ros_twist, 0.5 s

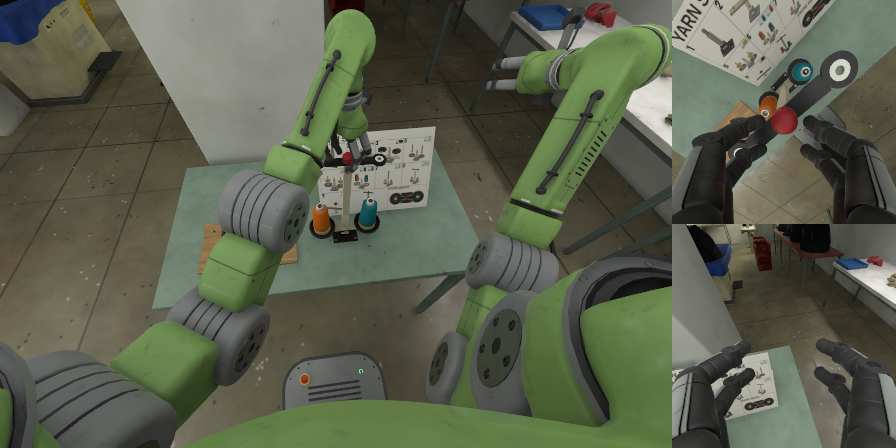R 622 -470 530, 83 -18 -53, -21 -98 0, 71, tips 19 -43 146, 18 44 146, -18 44 147, -18 -44 147. L 569 -87 386, 0 1 -100, -73 -68 0, 41, tips 19 28 147, 18 -29 147, -18 -28 147, -18 28 147. Base. Camera 103 -11 838, 53 -6 -85, -12 -99 0

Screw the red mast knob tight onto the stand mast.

right_twist: {linear: {x: 0.000, y: 0.000, z: 0.000}, angular: {x: 0.00, y: 0.00, z: 0.00}}
right_gripper: {position: 0.071}
right_thumb: {thumb_x: 0.000, thumb_y: 0.000, thumb_z: 0.000}
right_index: {index_x: 0.000, index_y: 0.000, index_z: 0.000}
right_middle: {middle_x: 0.000, middle_y: 0.000, middle_z: 0.000}
right_ring: {ring_x: 0.000, ring_y: 0.000, ring_z: 0.000}
left_twist: {linear: {x: -0.006, y: -0.010, z: -0.001}, angular: {x: -0.01, y: 0.00, z: 0.67}}
left_gripper: {position: 0.041}
left_thumb: {thumb_x: 0.000, thumb_y: 0.000, thumb_z: 0.000}
left_index: {index_x: 0.000, index_y: 0.000, index_z: 0.000}
left_middle: {middle_x: 0.000, middle_y: 0.000, middle_z: 0.000}
left_ring: {ring_x: 0.000, ring_y: 0.000, ring_z: 0.000}
cmd_vel: {linear: {x: 0.000, y: 0.000}, angular: {z: 0.000}}
